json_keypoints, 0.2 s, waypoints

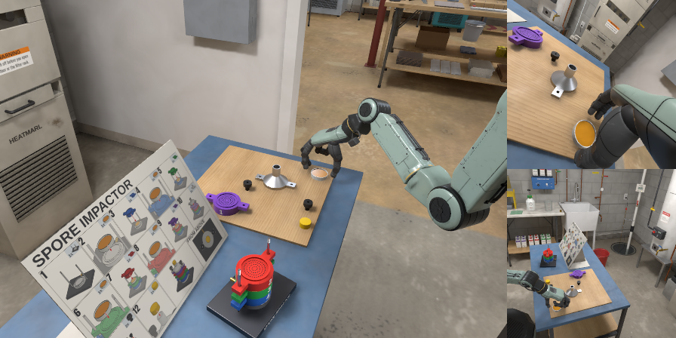R 588 29 842, 0 0 -100, 88 48 0, 75, tips 20 9 149, 30 102 150, 9 103 150, -14 48 80. Base. Camera -191 699 1520, 72 -39 -57, -46 -89 3
{"arm": {"points": [587.9, 29.2, 961.6, 546.4, 6.6, 841.6, 629.2, 52.4, 841.6], "thumb": [19.8, 9.1, 148.7], "index": [30.5, 102.3, 150.1], "middle": [8.6, 103.3, 149.9], "ring": [-13.6, 48.4, 79.6]}, "base": [0.0, 0.0, 0.000]}

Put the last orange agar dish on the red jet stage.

{"arm": {"points": [587.8, 29.2, 950.5, 549.4, 8.2, 830.5, 626.3, 50.7, 830.6], "thumb": [19.9, 13.1, 148.7], "index": [30.5, 98.3, 150.1], "middle": [8.6, 98.3, 149.9], "ring": [-13.5, 48.4, 79.7]}, "base": [-0.2, 0.0, 0.000]}
